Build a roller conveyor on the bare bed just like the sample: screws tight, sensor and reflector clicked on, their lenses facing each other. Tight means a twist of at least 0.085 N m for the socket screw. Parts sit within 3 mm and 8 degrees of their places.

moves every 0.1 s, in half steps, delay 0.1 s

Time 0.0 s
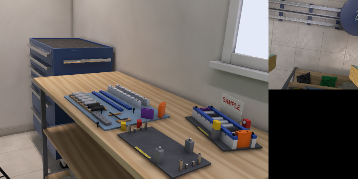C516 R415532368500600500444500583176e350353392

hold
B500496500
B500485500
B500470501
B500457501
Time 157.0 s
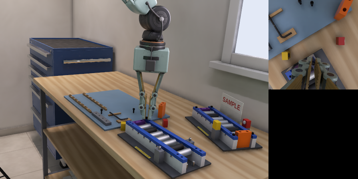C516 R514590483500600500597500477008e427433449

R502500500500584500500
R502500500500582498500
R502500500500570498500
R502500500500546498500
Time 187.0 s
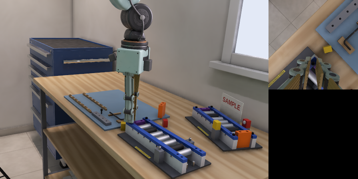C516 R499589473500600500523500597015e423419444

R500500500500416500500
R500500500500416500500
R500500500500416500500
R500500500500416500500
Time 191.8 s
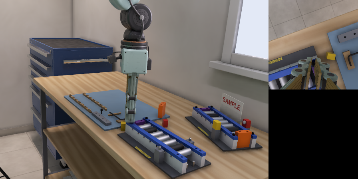C516 R499589473500600500505500600008e423419444

R502500500502582500500
R501500502500582498500
R502500500500582498500
R502500500500584500500
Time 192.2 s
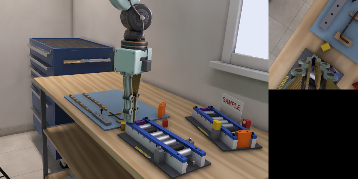C516 R499589473500600500556500583008e423419444

R502500500501584502500
R502500500500582500500
R502500500499582498500
R502500500499582498500
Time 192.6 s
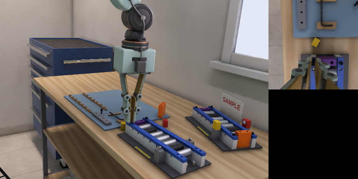C516 R499589473500600500593500536008e423420444

R502500500500582500500
R502500500502584499500
R502500500500584498500
R502500500500582498500
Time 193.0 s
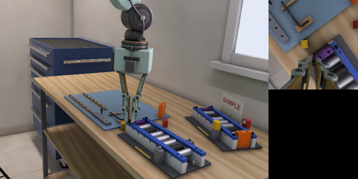C516 R499589473500600500594500467008e423419444

R502500500500582500500
R502500500500584500500
R502500500500572500500
R502500500500546500500
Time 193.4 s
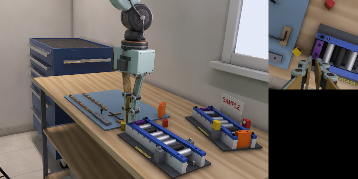C516 R499589473500600500565500424008e423420444

R500500500500522498510
R500500500500508498506
hold
hold
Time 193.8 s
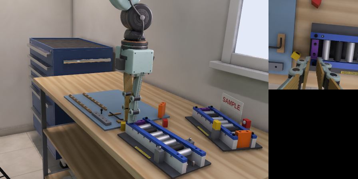C516 R499589473500600500552500414019e423419444

R500500500
hold
hold
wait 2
R500500500500464500500
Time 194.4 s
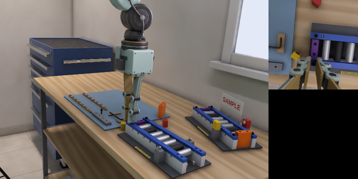C516 R499589473500600500552500415015e423419444

R500500500500430500500
R500500500500416500500
R500500500500416500500
R500500500500416500500
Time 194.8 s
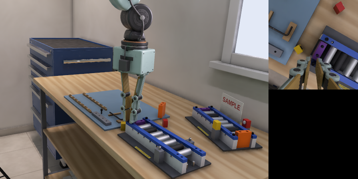C516 R499589473500600500589500455015e423419444

R500500500500416500500
R500500500500416500500
R500500500500416500500
R500500500500416500500
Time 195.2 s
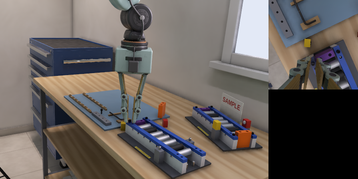C516 R499589473500600500599500516015e423419444

R500500500500416500500
R500500500500416500500
R500500500500416500500
R500500500500416500500
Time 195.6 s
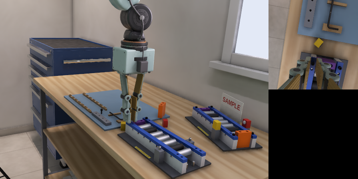C516 R499589473500600500571500571015e423419444

R500500500500416500500
R500500500500416500500
R500500500500416500500
R500500500500416500500
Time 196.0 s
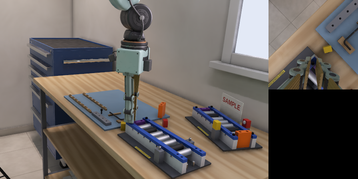C516 R499589473500600500516500599015e423419444

R500500500500416500500
R500500500500416500500
R500500500500416500500
R500500500500416500500
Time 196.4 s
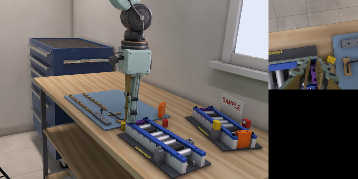C516 R499589473500600500462500592015e423419444

R500500500500416500500
R500500500500416500500
R500500500500416500500
R500500500500416500500
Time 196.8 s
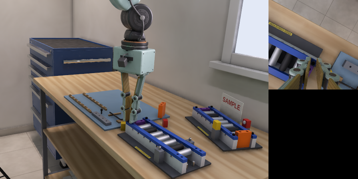C516 R499589473500600500415500553015e423419444

R500500500500416500500
R500500500500416500500
R500500500500416500500
R500500500500418500500
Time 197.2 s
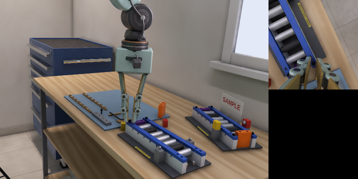C516 R499589473500600500401500485015e423419444

R500500500500416500500
R500500500500416500500
R500500500500416498500
R500500500500416498500
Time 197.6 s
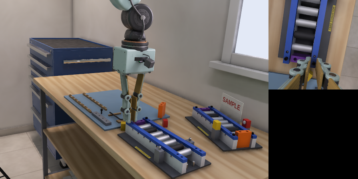C516 R499589473500600500428500430015e423419444

R500500500500416500500
R500500500500416500500
R500500500500416500500
R500500500500416500500
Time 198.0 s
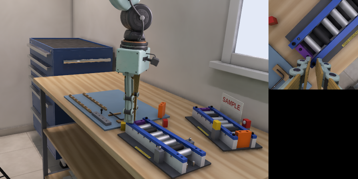C516 R499590473500600500475500403015e423419444

R502500500500428500485
R500500500500458500500
hold
hold
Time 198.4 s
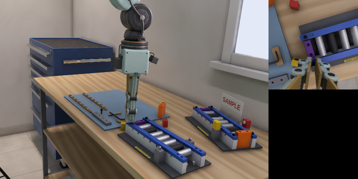C516 R499589473500600500517500401009e423419444

hold
hold
R500500500500510500500
R500500500500540500500
R500500500500570500500
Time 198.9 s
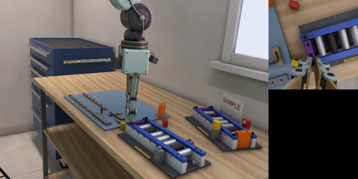C516 R499589473500600500511500401008e423419444

R500500502500582500500
R500500502500584500500
R500500502502584500500
R500500502502582500500
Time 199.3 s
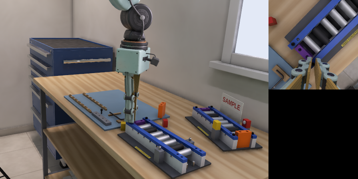C516 R499589473500600499452499412008e423419444

R500500502500582500500
R501500502500584500500
R501500502500584500500
R501500502502582499500
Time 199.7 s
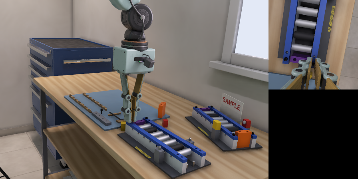C516 R499589473500600499410499456008e423420444

R501500502500582498500
R501500502500584500500
R501500502502582500500
R501500502502582500500
